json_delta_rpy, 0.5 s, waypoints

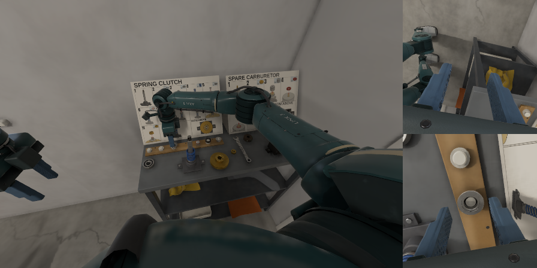R 564 -74 61, 0 1 -100, 98 -19 0, 48. L 395 261 195, -1 0 -100, 98 -19 -1, 46. Base. Camera 106 -31 505, 68 -28 -68, -39 -92 0

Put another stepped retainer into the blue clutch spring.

{"right": {"position": {"x": 0.2, "y": -3.5, "z": -24.2}, "rotation": {"roll": 0.2, "pitch": -0.2, "yaw": 0.0}}, "left": {"position": {"x": -0.1, "y": -0.4, "z": 0.1}}, "base": {"forward": 0.1, "left": -0.1, "turn_left": 0.0}}
